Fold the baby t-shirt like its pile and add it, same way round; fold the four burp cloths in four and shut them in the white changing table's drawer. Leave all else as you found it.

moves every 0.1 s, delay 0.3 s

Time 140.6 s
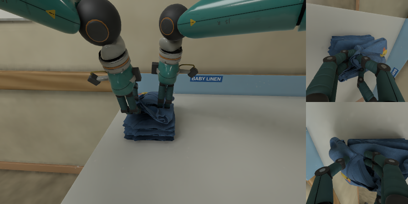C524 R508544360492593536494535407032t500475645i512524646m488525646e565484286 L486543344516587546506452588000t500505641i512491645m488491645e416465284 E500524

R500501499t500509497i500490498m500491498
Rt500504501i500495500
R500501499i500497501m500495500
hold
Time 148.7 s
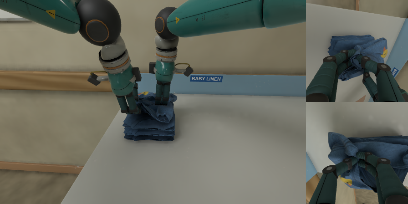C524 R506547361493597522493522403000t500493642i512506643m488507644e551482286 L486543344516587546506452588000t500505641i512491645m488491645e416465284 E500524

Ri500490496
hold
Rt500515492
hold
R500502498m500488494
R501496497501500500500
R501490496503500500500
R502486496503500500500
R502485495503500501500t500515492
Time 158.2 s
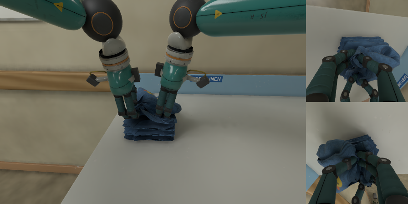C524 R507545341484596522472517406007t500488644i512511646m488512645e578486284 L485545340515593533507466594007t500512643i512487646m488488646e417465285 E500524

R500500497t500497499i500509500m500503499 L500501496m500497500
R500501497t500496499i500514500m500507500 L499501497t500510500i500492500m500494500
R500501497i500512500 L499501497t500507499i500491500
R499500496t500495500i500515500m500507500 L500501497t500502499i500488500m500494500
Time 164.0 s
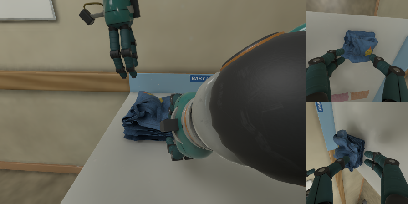C524 R510542313489559580507581442035t500473645i512526646m488526647e583477284 L486514340513598514507485599060t500539645i512462646m488462647e421451284 E500524

R501510507504501501500e455483499
R500507507504500501500e464490497
R500504508e480494498
R499501508
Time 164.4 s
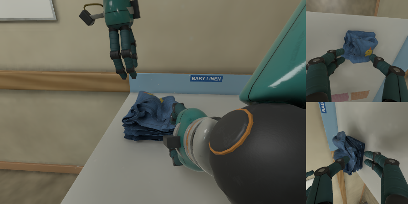C524 R511548315489553584507585448036t500473645i512526646m488526647e560459288 L486514340513598514507485599060t500539645i512462646m488462647e421451284 E500524

R499501508
R499500510
R498500511
R498500512
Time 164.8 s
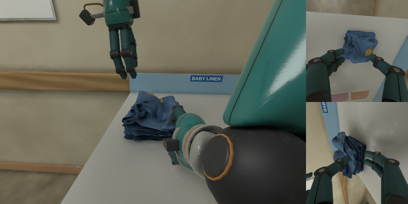C524 R511550318488550586507587451036t500473645i512526646m488526647e551456287 L486514340513598514507485599060t500539645i512462646m488462647e421451284 E500524

R499500513
R499501513
R499501508
hold
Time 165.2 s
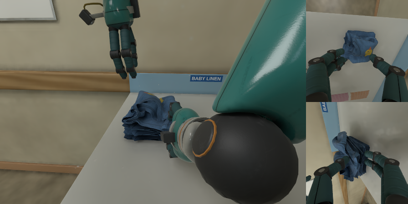C524 R510550323488550586507587450036t500473645i512526646m488526647e552456287 L486514340513598514507485599060t500539645i512462646m488462647e421451284 E500524

hold
hold
hold
hold
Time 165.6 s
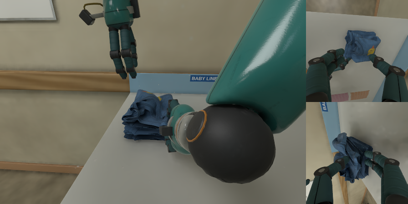C524 R510550327488550586507587450036t500473645i512526646m488526647e553456287 L486514340513598514507485599060t500539645i512462646m488462647e421451284 E500524

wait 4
Rt500502500i500498500m500497500
Rt500503499i500497499m500496499
Rt500502500i500498500m500498500
Rt500504499i500497499m500496499
Ri500497500m500496499
Rt500504500i500497500m500495499
R500500501t500503500i500497500
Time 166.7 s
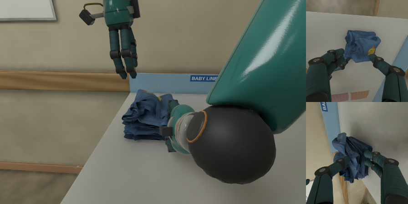C524 R510550327488550586507587450031t500476645i512524646m488524647e553456287 L486514340513598514507485599060t500539645i512462646m488462647e421451284 E500524

Rm500497500
R500500501t500503500i500497500m500496500
R500500502
R500500503t500503500i500497500m500496500
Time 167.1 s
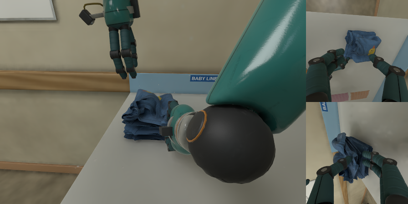C524 R510550327488550586507587450023t500480644i512520646m488520646e553456287 L486514340513598514507485599060t500539645i512462646m488462647e421451284 E500524

R500500503t500503499m500496499
R500499503i500497499m500496499
R500499503t500503499m500496499
R500500503t500502500i500498500
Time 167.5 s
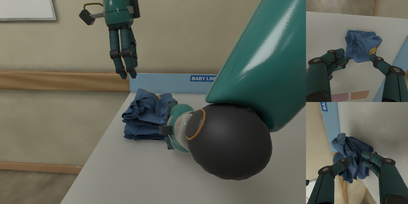C524 R510550328488550586507587450018t500483644i512517646m488518646e553456287 L486514340513598514507485599060t500539645i512462646m488462647e421451284 E500524

hold
Rt500502500i500499500
Rt500503499i500498499m500496499
Rt500504499i500497499m500495499
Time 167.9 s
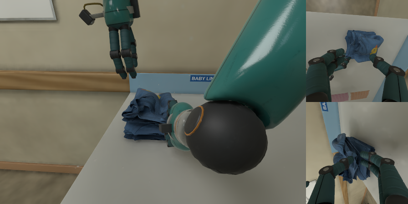C524 R510550329488550586507587451014t500485644i512515645m488516646e553456287 L486514340513598514507485599060t500539645i512462646m488462647e421451284 E500524

Rt500504499m500494499
Rt500505498i500497499m500493498
Rt500506498i500496499m500492497
Rt500507498m500491497
Rt500507498i500496500
Rt500508497i500497499m500489496
R501499498499500500500t500509496i500496499m500488496
R503499494497500499500t500510496i500496499m500487495e507496500
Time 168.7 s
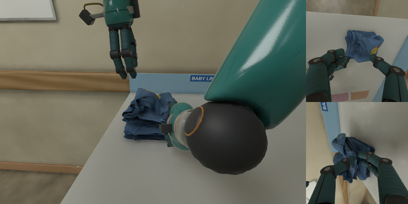C524 R510550329488550586507587450008t500487644i512509644m488516647e553456287 L486514340513598514507485599060t500539645i512462646m488462647e421451284 E500524

R504498491495501499500t500510496i500496499m500486495e512496500
R505498490494501500500t500511496i500496499m500484494e514496499
R504498490495500500500e514496499
R505498491495500499500m500483494e514496499
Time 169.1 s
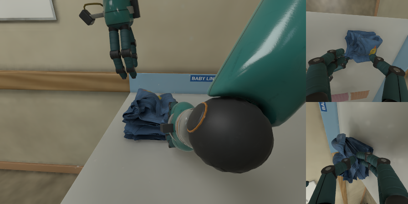C524 R511550327489553584507585448005t500490643i512506643m488517647e554455287 L486514340513598514507485599060t500539645i512462646m488462647e421451284 E500524

R504499491494500499500t500509496i500495498m500489496e513497500
R504499491494500500500t500509496i500494498e513497499
R504498491495500500500e511496499
R505497491495500499500m500491497
